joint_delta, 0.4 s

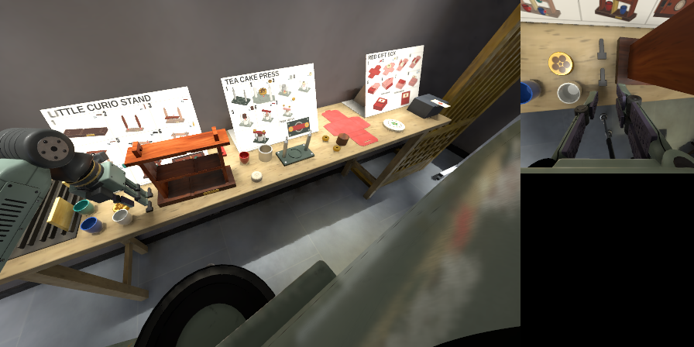R joints -77 87 71 116 81 97 -28, 655 113 890, 11 -17 -98, -21 -97 14, 30. Torso joints 604. Base. Camera 220 -43 1330, 54 -36 -76, -55 -83 0

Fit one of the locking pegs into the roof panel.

R517523547530560496459500 T502 B500500500
